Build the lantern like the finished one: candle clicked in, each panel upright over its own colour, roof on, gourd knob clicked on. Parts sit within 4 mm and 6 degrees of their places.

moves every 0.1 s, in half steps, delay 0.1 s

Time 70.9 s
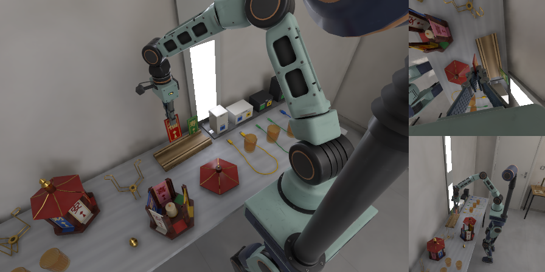C546 R460646411500600500443500582002e536540382

R506498394
R506500394498502499500
R506500394498502499500
R507500396498504499500
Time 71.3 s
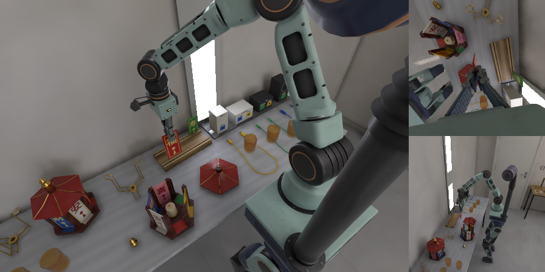C546 R461645388500600500444500583002e537533371

R507500396
R506502394499502502500e503484463
R506502394
R507504396498502499500
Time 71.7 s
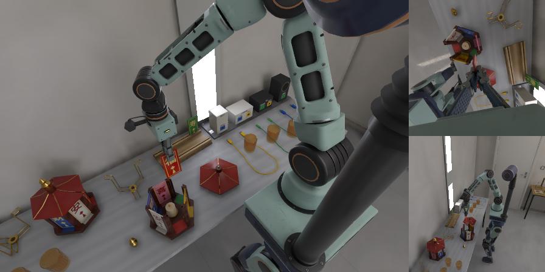C546 R462646364500600500446500584002e537528361

R505506400498502499500
R503510403
R504512424
R502514450498502499500
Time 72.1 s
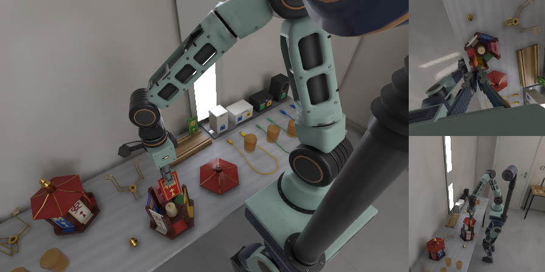C546 R464647342500600500447500585002e535527354

R501514476
R499512493
R500508500
hold
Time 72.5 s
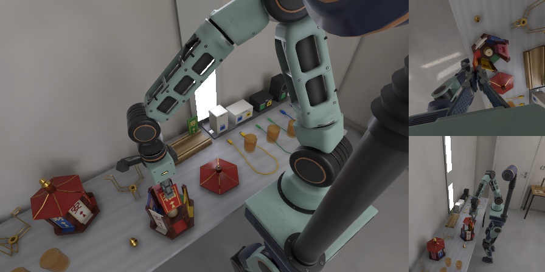C546 R464650335500600499448501585002e533527353

hold
hold
hold
R499508502
R499518502
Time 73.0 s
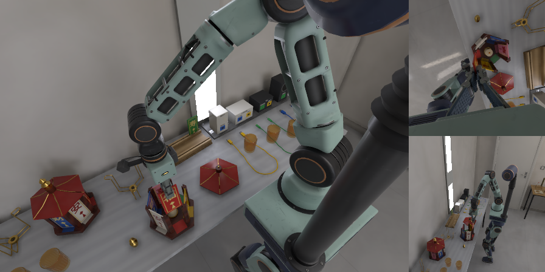C546 R464650335500600499448501585002e533527353

R498528499
R498528499
R500518500
hold
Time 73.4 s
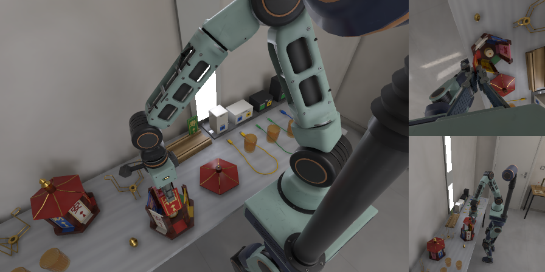C546 R464656336501600499448501585002e529529355

hold
R500500500
R500504500
R500516500
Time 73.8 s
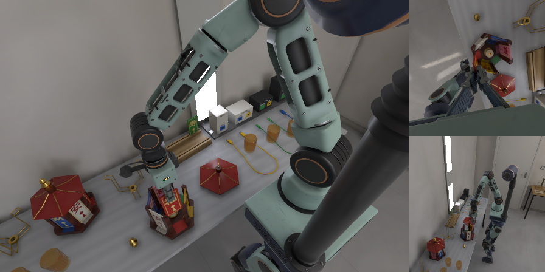C546 R464656336500600499448501585002e529529355

R500530500
R500554500499500502500
R500576500
R500584500
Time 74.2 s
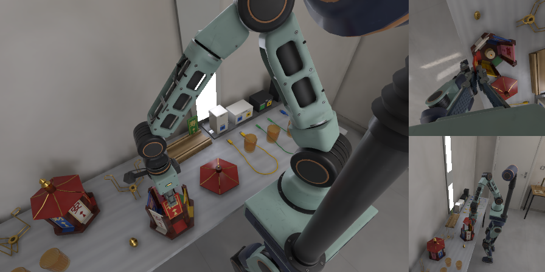C546 R464665335500600499448501585002e524532357

R501582498
R501570498
R500554500
R500536500
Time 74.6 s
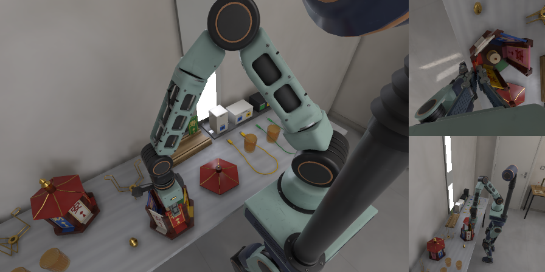C546 R464682335500600499448501585002e512540358

R498520499
R500508500
hold
hold
